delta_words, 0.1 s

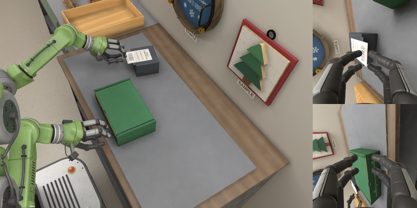R -161 787 453, 76 57 31, -54 82 -18, 32, tips 19 -24 146, 18 24 147, -18 24 146, -18 -24 146. L -132 797 875, 79 58 22, -56 82 -15, 13, tips 18 15 146, 18 -14 147, -18 -14 146, -18 15 147. Base. Camera 904, 2 80 60, 100 -3 0

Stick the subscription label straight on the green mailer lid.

R right 0 tipaway 0 open 1t500500501i500500500m500499501r500499501 L right 2 down 1 tipaway 0 open 4t500503500i500497500m500497500r500503500 B500500500
